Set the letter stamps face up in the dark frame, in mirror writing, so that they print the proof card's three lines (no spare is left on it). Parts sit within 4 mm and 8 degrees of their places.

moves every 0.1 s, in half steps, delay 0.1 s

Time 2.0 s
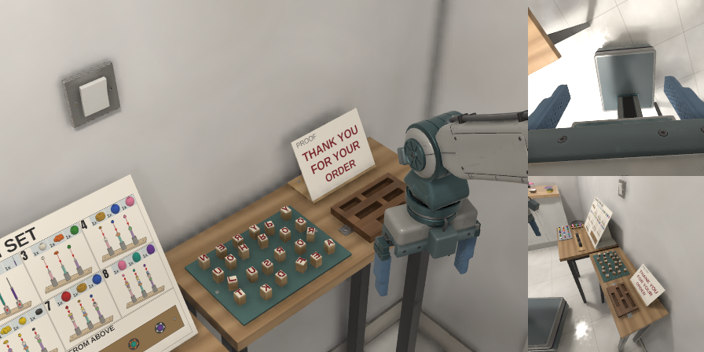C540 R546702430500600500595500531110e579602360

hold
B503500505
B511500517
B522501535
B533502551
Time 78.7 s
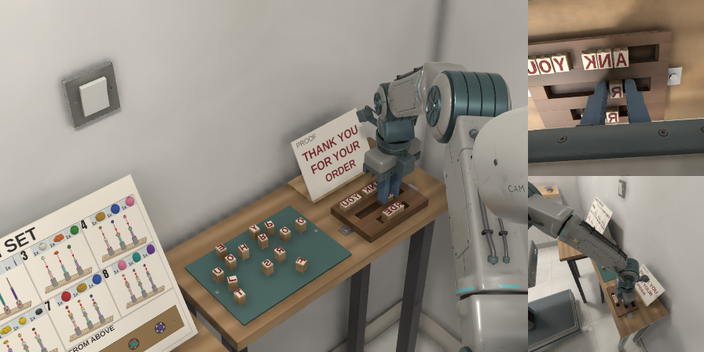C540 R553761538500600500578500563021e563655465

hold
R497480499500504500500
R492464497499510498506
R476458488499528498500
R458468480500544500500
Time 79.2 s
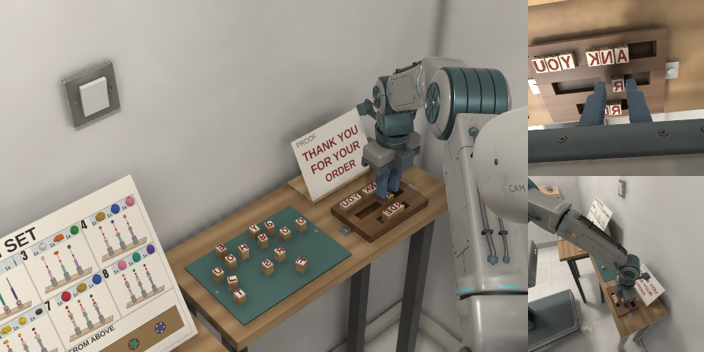C540 R552756538500600500581500558027e562652464

R437478470500552500500
R423488461500554500500e451472478
R411494457500554500500
R408496456500554500500
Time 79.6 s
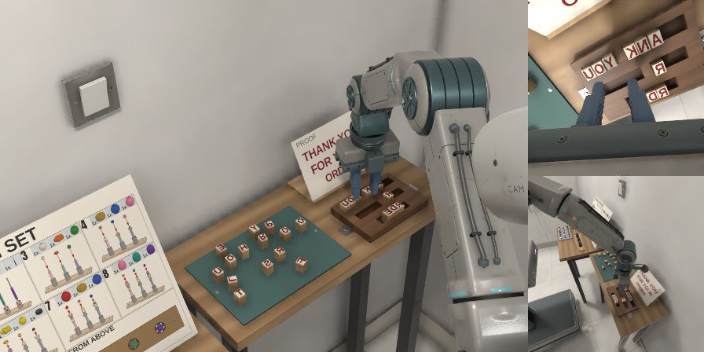C540 R538752531500600500597500523027e553646460

R408498454498554501500
R408500454500552500500
R410502455500552500500
R409500453500554500500
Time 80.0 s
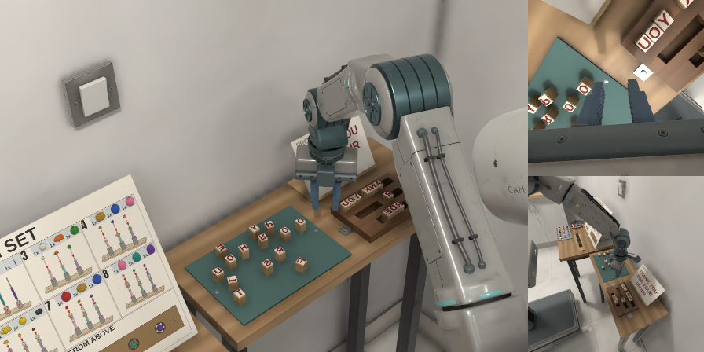C540 R518751522500600500599500484027e539642454

R408498454500554500500
R408498456500554500500
R410500455500554500500
R415504457500554500500
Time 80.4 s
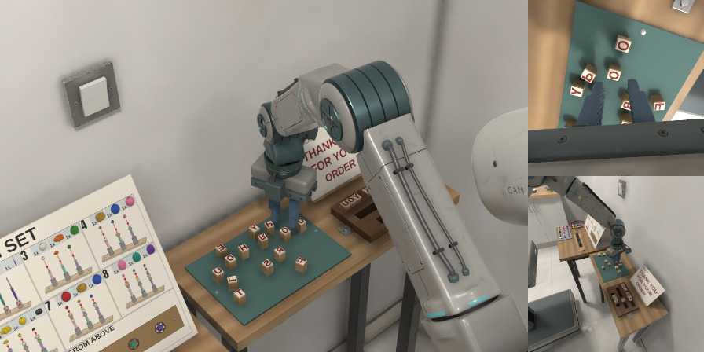C540 R498751513500600500585500447027e525641448

R426512464500554500500
R442520471500552500500
R461520481500540500500
R476516488500526500500
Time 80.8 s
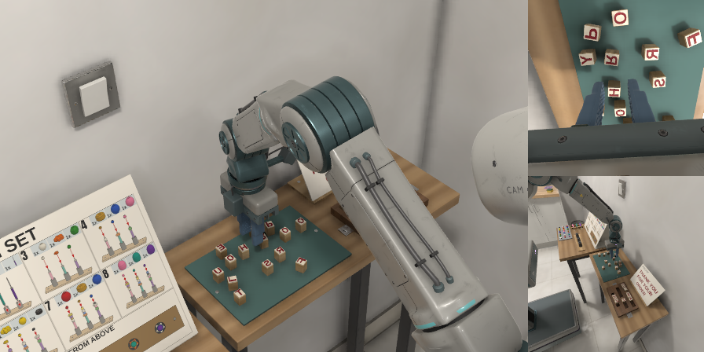C540 R484754505500600500559500419027e513643442

R490510495500514500500
hold
hold
hold
R500508500
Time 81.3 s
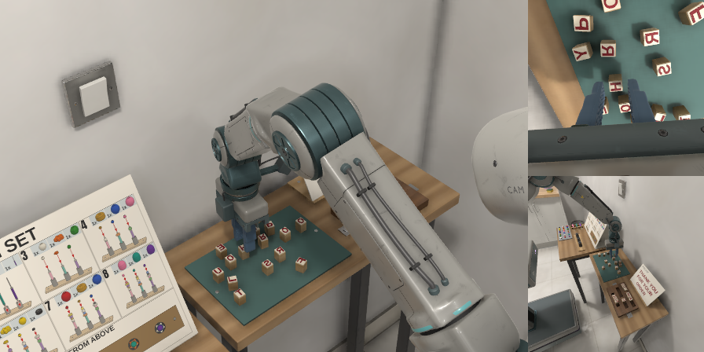C540 R482756505500600500551500414027e510645441

R501518502500502500500
R501522502
R500518500
R500510500
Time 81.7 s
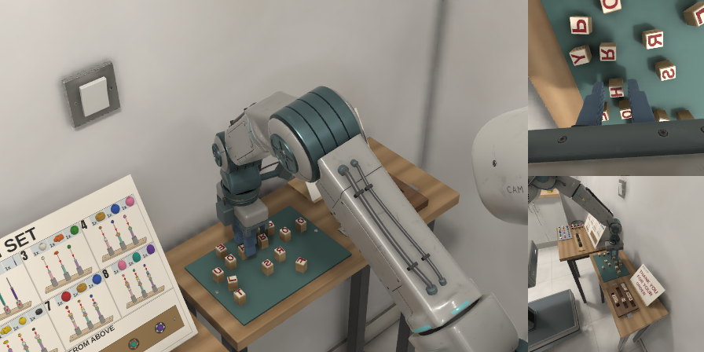C540 R482759505500600500550500413027e510646442

R500506500
hold
hold
R502500499500500500473
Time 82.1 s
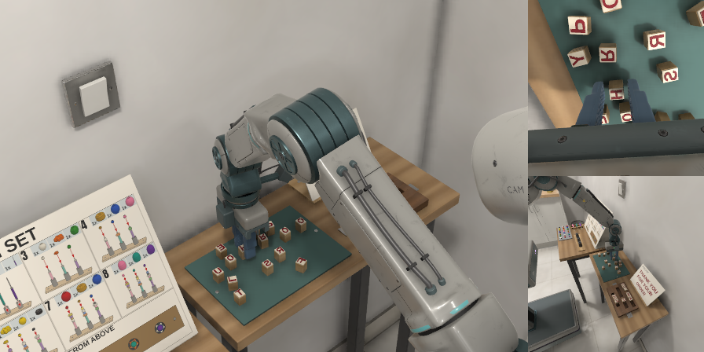C540 R482761505500600500550500414027e509647442

hold
hold
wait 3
R500478500
R501456502
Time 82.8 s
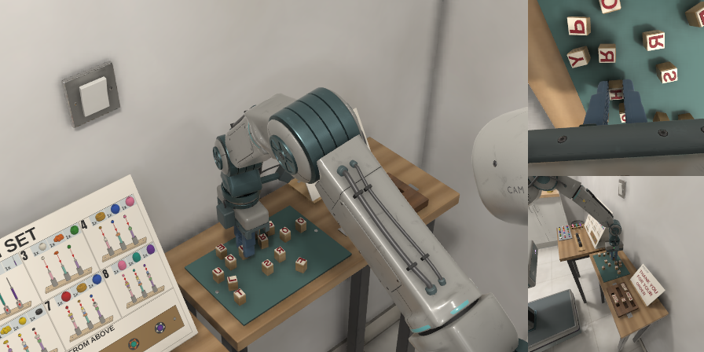C540 R482761505500600500550500413016e509647442

R512450508501498502500
R528462517500496500500
R551476534498496501500
R569486547498496501500
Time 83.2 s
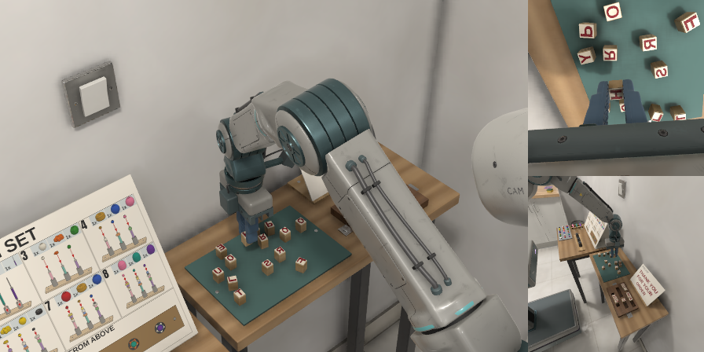C540 R486751507500600500552500415016e514642442

R583494554500496500500
R588498557500496500500
R588500558500496500500
R588502558500496500500
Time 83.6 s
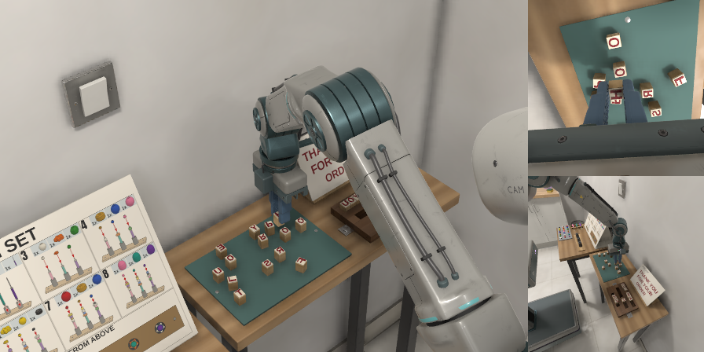C540 R501750517500600500554500416016e521643447

R588502558502494499500
R588500558
R588500558500496500500
R588500558500496500500
